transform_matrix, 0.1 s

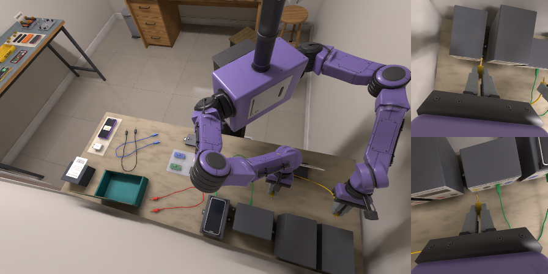R 420 -162 996, 28 -31 -91, -74 -67 0, 12. L 601 -27 1056, 28 -31 -91, -75 -66 0, 12. Base. Camera 446 -415 1851, -43 15 -89, 51 85 -10
right matrix: 0.606 -0.745 0.280 0.420 -0.675 -0.668 -0.313 -0.162 0.420 0.001 -0.907 0.996; gripper: 0.012
left matrix: 0.601 -0.750 0.278 0.601 -0.682 -0.662 -0.312 -0.027 0.418 -0.002 -0.908 1.056; gripper: 0.012
base: 0.000 0.000 0.000

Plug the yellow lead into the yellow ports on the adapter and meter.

right matrix: 0.634 -0.714 0.297 0.435 -0.650 -0.700 -0.297 -0.144 0.420 -0.005 -0.908 0.995; gripper: 0.000
left matrix: 0.630 -0.720 0.292 0.611 -0.654 -0.694 -0.300 -0.001 0.419 -0.002 -0.908 1.056; gripper: 0.000
base: -0.007 0.000 -0.032
